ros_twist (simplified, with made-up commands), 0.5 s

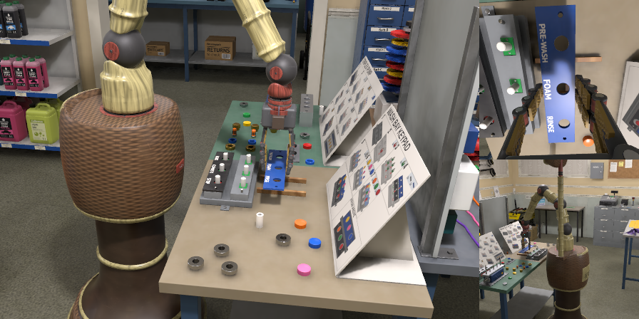R 534 -91 895, 0 0 -100, 99 14 0, 55. Base. Camera 736 -1305 1498, -22 87 -43, 97 26 2

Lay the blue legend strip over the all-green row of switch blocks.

twist: {linear: {x: -0.168, y: -0.019, z: 0.023}, angular: {x: 0.00, y: -0.01, z: 0.02}}
gripper: {position: 0.045}
cmd_vel: {linear: {x: 0.000, y: 0.000}, angular: {z: 0.000}}
